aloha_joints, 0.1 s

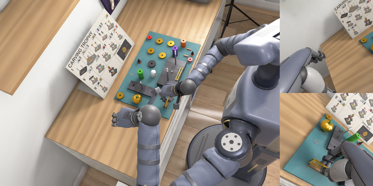R joints 31 24 -72 116 1 -92 74, 418 -30 849, 0 0 -100, 100 -1 0, 0, tips 15 39 124, 23 54 125, 7 54 126, -10 40 63, -21 40 57. L joints 73 63 -49 133 68 -98 60, 448 240 1162, 0 0 -100, -100 0 0, 96, tips 15 12 123, 21 -106 124, 4 -106 125, -13 -107 122, -28 -104 102. Torso joints 761. Base. Camera 151 502 2114, 30 -36 -88, -90 -41 -13
[1.271, 1.102, -0.847, 2.328, 1.186, -1.712, 1.051, 1.00, 0.015, 0.012, 0.123, 0.021, -0.106, 0.124, 0.004, -0.106, 0.125, -0.013, -0.107, 0.122, -0.028, -0.104, 0.102, 0.542, 0.420, -1.253, 2.028, 0.025, -1.601, 1.290, 0.00, 0.015, 0.039, 0.124, 0.023, 0.054, 0.125, 0.007, 0.054, 0.126, -0.010, 0.040, 0.063, -0.021, 0.040, 0.057, 0.761, 0.000, 0.000, 0.000]

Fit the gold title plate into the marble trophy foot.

[1.270, 1.102, -0.848, 2.332, 1.183, -1.712, 1.054, 1.00, 0.015, 0.012, 0.123, 0.021, -0.106, 0.124, 0.004, -0.106, 0.125, -0.013, -0.107, 0.122, -0.028, -0.104, 0.102, 0.538, 0.491, -1.244, 2.170, 0.047, -1.675, 1.295, 0.00, 0.017, 0.057, 0.118, 0.022, 0.047, 0.123, 0.005, 0.044, 0.121, -0.010, 0.040, 0.061, -0.020, 0.041, 0.056, 0.763, 0.000, 0.000, 0.000]
